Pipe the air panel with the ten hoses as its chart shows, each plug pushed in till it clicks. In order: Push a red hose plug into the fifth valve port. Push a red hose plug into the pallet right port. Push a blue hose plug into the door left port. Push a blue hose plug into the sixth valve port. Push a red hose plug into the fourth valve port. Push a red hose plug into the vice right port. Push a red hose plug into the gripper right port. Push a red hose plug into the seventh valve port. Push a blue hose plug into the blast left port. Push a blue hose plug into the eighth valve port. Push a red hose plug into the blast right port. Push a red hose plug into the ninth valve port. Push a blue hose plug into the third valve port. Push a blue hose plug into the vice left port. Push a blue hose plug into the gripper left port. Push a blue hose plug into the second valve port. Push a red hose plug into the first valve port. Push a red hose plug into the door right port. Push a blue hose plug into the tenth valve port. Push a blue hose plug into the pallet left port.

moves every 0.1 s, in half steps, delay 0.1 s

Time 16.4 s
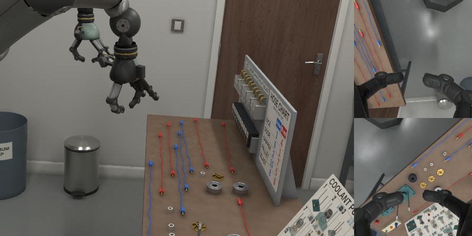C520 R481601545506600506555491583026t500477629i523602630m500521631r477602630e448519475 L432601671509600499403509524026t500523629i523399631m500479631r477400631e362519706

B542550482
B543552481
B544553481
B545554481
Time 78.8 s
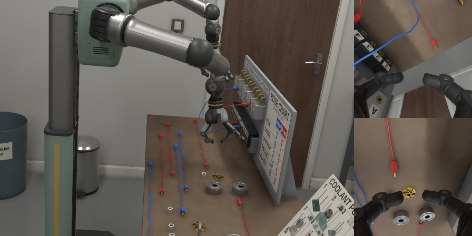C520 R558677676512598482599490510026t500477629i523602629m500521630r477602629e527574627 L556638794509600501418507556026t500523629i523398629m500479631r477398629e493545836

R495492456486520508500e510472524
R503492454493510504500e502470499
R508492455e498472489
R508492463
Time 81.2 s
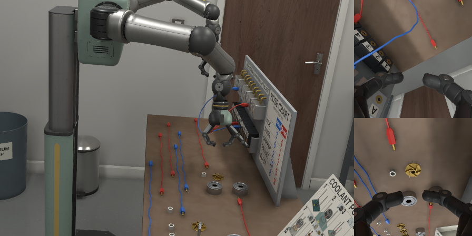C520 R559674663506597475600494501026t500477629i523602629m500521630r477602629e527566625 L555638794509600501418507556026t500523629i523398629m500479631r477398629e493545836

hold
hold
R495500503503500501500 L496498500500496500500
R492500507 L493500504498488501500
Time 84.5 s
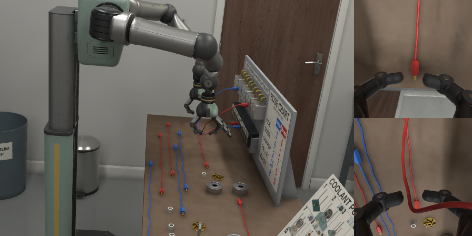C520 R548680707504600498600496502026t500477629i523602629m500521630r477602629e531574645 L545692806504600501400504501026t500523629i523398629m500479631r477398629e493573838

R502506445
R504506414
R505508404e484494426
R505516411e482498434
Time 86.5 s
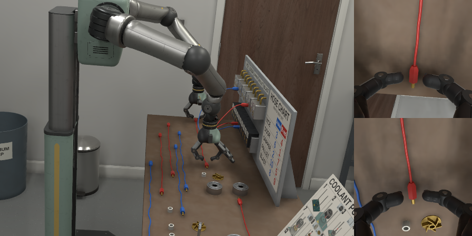C520 R551700679504600499600496506026t500477629i523602629m500521630r477602629e524584625 L545699806504600502400505496026t500523629i523398629m500479631r477398629e494578835

R499524498 L497522499
R497516499t500503500m500497500 L499516498t500496500m500503500
R499508498t500504501m500495500 Lt500496501m500505500
R500506500 L499506498
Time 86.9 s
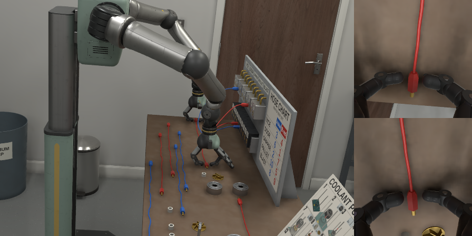C520 R551704679504600498600496506023t500479627i523602629m500520630r477602629e524586626 L544702806504600502400504496023t500521627i523398629m500480630r477398629e495580834

R502504499m500496501 Lt500498502m500504501
Rt500502502m500496501 L500504500t500498502m500504501
Rm500496501 Lm500504501
Rt500502501m500495500 Lt500498501m500505500
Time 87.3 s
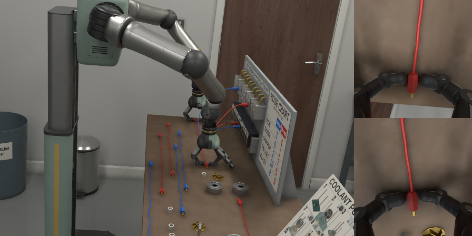C520 R551704679504600499600496506015t500482628i523602629m500514630r477602629e524586626 L544702806504600502400504496015t500518628i523398629m500485630r477398629e495580834

R499504498t500498501m500499500 L500504500t500497501m500500501
R499502498t500505498i500497503m500490495r500498502 L500502500t500496498i500502502m500509495r500501501
Rt500511494i500495504m500481487r500495504 Lt500490494i500505504m500518488r500504503
R499502498t500516491i500494505m500476482r500494505 Lt500485491i500506505m500525481r500507506
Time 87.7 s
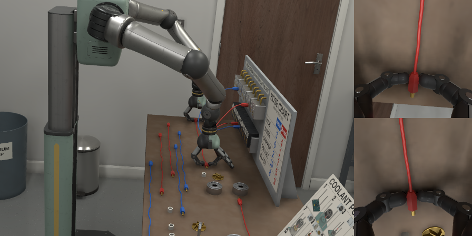C520 R551704679504600498600496506011t500483627i523601630m500511630r477602630e524586626 L544702806504600502400504496011t500517627i523398630m500488630r477398630e495580834

R499502498i500494505m500478484r500494505 L497502499i500506505m500524483r500506505
R499502498t500517491i500494505m500478485r500494505 Lt500485492i500506505m500524484r500506505
Ri500494505m500479488r500494505 Li500506505r500506505
R499504498i500493505r500494505 L497504499i500507505r500506505
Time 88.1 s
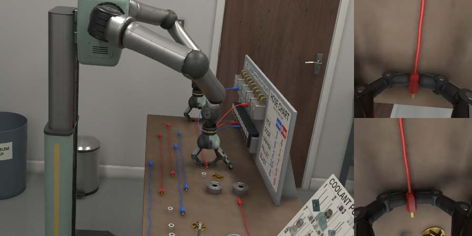C520 R551704679505600499600496506008t500484627i523596634m500509627r477596635e524586626 L545703806505600502400505496009t500516627i523403634m500489629r477404635e495580835

Rm500478487r500494505 Lt500484491r500507505
hold
Rt500516490i500493504 Li500507504
hold
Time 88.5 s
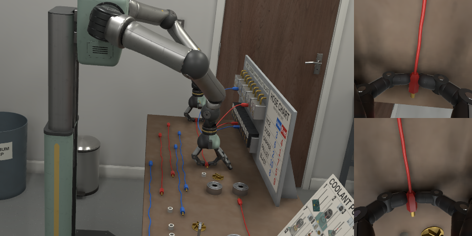C520 R551704679505600499600495506008t500484628i523594636m500509628r477594637e524586626 L545702806506600502400506496009t500516627i523406636m500489629r477407637e495580835

Ri500493504r500494504
Li500507504
L493504500500500504500
hold
Rt500516489i500493504m500478487r500493504 L493506500
hold
R493504497
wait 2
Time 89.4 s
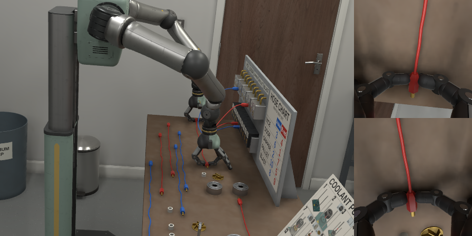C520 R552704679506600499600494506008t500484628i523592637m500510628r477592638e524586625 L545702806506600502400506495009t500516627i523408637m500489629r477408638e494580835

R492500498i500493504r500493504 L488500500
R485494498 L484494500
R472480496 L471482499t500484490i500507504
R457466495t500517488m500479488r500493504 L459468497
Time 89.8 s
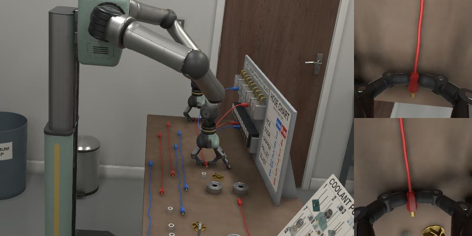C520 R549702679505600499600495506008t500484628i523587640m500509628r477587640e523585624 L542701806505600502400505495008t500515628i523412639m500489629r477411640e493579837

R446454495i500496503r500493504 L447456492500504500500i500505503m500524484
R439446495i500496502r500493504 L441450486498508497500i500504503
R449426496i500496503r500494503e497460476 L453442472492518491500
R463408496i500495503e499448479 L471432459487530482500i500505503
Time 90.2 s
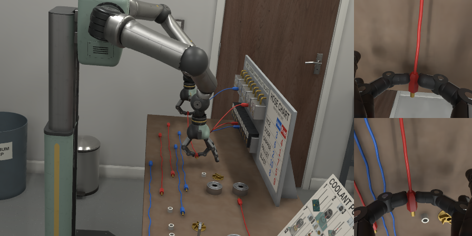C520 R537690678505600499600495506008t500484628i523582642m500510628r477579645e522579617 L531690803509600499400509503008t500515628i523417643m500489629r477413641e483574845

R476396498500498500500e498444480 L482430450485538479500
R483394499502494499500e495438480 L488428444486542476500
R487408501503482498500 L491434442485542474500
R491426505504470495500 L490444443483542475500
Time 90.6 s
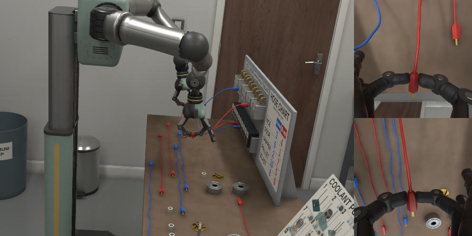C520 R534668678507600501599493513008t500484628i523579645m500510628r477578645e520566611 L529675791524596483409528531008t500515628i523421645m500489630r477413641e469569853

R496442509507460491500 L490450443483542475500
R499450510508454490500 L491452445483542475500
R501456509510452489500 L491456445483544475500
R502456511510450489500 L492454444483544475500
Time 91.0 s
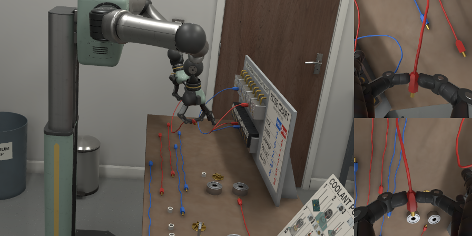C520 R534656681512599510588484544008t500484628i523579645m500510628r477578645e516561605 L527664778532587462431549553008t500515628i523421645m500489630r477413641e459569856

R500456512510450489500e477478469 L492454444483542475500e481494507
R500454512510450489500 L491456445483542475500
R501454509509450488500 L493460453485536479500
R502456511509450488500 L493468460488530484500
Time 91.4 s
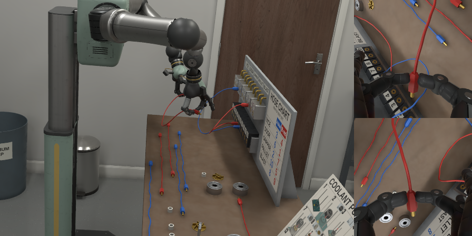C520 R534646684515596522564473572008t500484628i523579645m500510628r477578645e510556598 L526655766532575442459566563008t500515628i523421645m500489630r477413641e455568857

R502458511510452489500t500517487i500498501m500479489 L495480475493518488500
R501460509510456489500 L497492488497508495500
R500466507508464493500
R499478505504476495500
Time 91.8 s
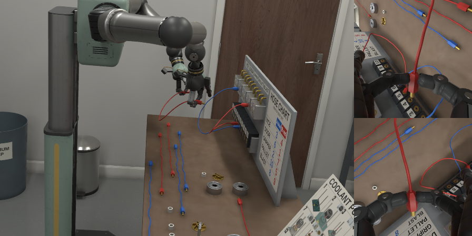C520 R535638686513593533535464587008t500485628i523578645m500510629r477578645e505555593 L525652763530572437468570564008t500515628i523421645m500489630r477413641e455568857

R499490503502488496500
L497498499
L497498499
hold
hold
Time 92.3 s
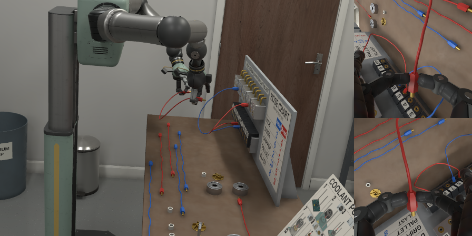C520 R535636687512593535530463588008t500485628i523578645m500510629r477578645e505555592 L525652763530572437468570564008t500515628i523421645m500489630r477413641e455568857

hold
B500503500
B501513500
B501526499
Lt500484489i500501500m500524485 B502538498
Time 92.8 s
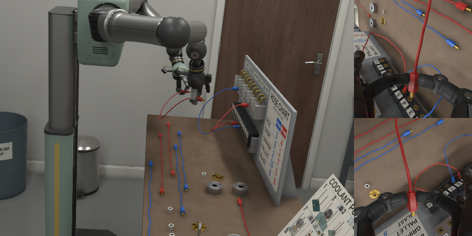C520 R535637690512593535530462588008t500485628i523578645m500510629r477578645e504555598 L525652766530572438468569565008t500515628i523421645m500489630r477413641e455568863

B503547498
B503554498
B503556498
B503555498
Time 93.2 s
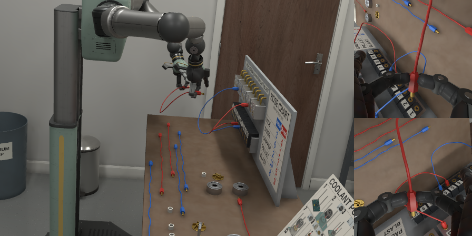C520 R535636715513593535530463588008t500485628i523578645m500510629r477578645e504555620 L525652791530572437468570564008t500515628i523422645m500489630r477413641e456568885

B503550498
B502541498
Lt500482488m500526482 B502531498
B501518499
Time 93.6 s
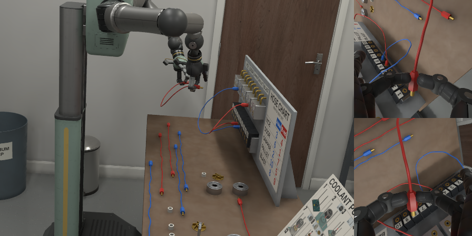C520 R534636733513593534531464588008t500485628i523578645m500510629r477578645e502555638 L525652809529572437469570564007t500515628i523422645m500490630r477413641e457568903

hold
hold
Rt500517486m500479489 B500500500
hold
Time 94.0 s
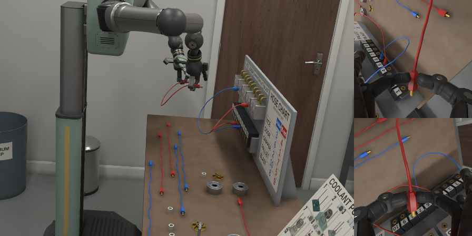C520 R534637733513593535531463587008t500485628i523578645m500510629r477578645e502555639 L525652809529572437469569565007t500514628i523422645m500490631r477413641e457568905

hold
hold
Rm500477486
Rt500515489m500475484
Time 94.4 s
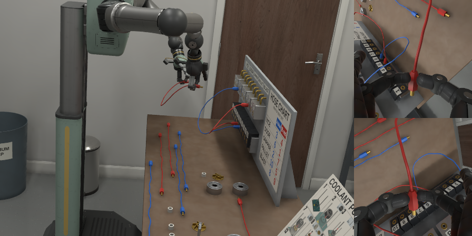C520 R534636734513593534531463588008t500486626i523578645m500512632r477578645e503555640 L525652811529572437469570565007t500514628i523422645m500490631r477413641e457568905

hold
hold
R505498504497496499500m500475482 L505502497499502498500
R516496516493492500500 L519510496496506498500
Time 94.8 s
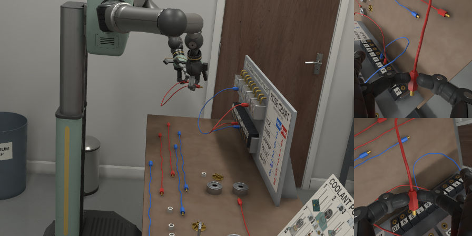C520 R535636734513593534530464588008t500486626i523578645m500512632r477578645e503555641 L526652810529571436470570565007t500514628i523422645m500490631r477413641e457568905

R540492536485482502500 L545528489491512496500
R564490557478472502500 L570544481484518493500
R581488570470466501500 L587554478480522491500
R583488574469462502500e571450658 L596558478479522489500
